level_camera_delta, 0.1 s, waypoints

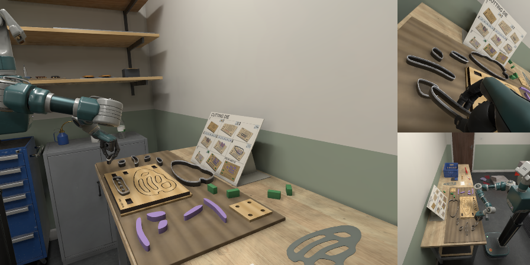R -457 322 1173, 0 100 -1, 100 0 10, 15, tips 15 31 124, 24 61 125, 6 61 125, -9 41 57, -21 41 52. Base. Camera 416, -1 19 98, 100 5 0

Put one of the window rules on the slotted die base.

R543499447500499500486t502520493i498490497m500491495r500500500l500500500 B500501500
